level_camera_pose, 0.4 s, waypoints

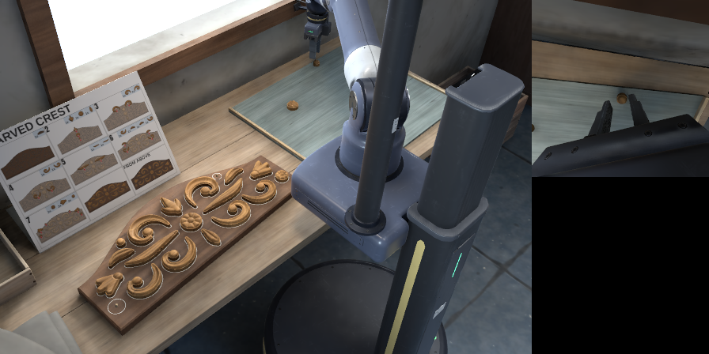R 168 1077 1686, 0 100 -1, 39 1 92, 32. Base. Camera 1136, 0 70 71, 100 0 0
R542769671500600499539501592032 B500500500

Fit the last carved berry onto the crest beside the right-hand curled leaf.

R542778672499600500539500592032
